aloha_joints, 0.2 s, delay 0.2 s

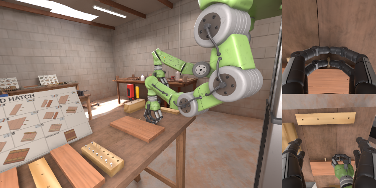R joints -10 -4 92 29 107 163 -63, 518 -121 182, 0 0 -100, -100 1 0, 126, tips 18 -74 147, 18 74 147, -18 74 147, -18 -74 147. L joints -21 -18 62 63 130 135 150, 450 55 6, 0 0 -100, -100 1 0, 0, tips 18 8 130, 18 -6 129, -18 -10 131, -18 9 131. Torso joints 696. Base. Camera -6 672 364, 65 -73 -21, -75 -65 -6
[-0.368, -0.310, 1.076, 1.094, 2.261, 2.359, 2.617, 0.00, 0.018, 0.008, 0.130, 0.018, -0.006, 0.129, -0.018, -0.010, 0.131, -0.018, 0.009, 0.131, -0.171, -0.076, 1.614, 0.515, 1.871, 2.838, -1.092, 1.00, 0.018, -0.074, 0.147, 0.018, 0.074, 0.147, -0.018, 0.074, 0.147, -0.018, -0.074, 0.147, 0.696, 0.000, 0.000, 0.000]

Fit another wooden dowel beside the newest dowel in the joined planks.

[-0.363, -0.316, 1.082, 1.096, 2.257, 2.363, 2.608, 0.05, 0.018, 0.017, 0.136, 0.018, -0.015, 0.136, -0.018, -0.015, 0.136, -0.018, 0.015, 0.136, -0.172, -0.076, 1.614, 0.515, 1.871, 2.838, -1.092, 1.00, 0.018, -0.074, 0.147, 0.018, 0.074, 0.147, -0.018, 0.074, 0.147, -0.018, -0.075, 0.147, 0.696, 0.000, 0.000, 0.000]
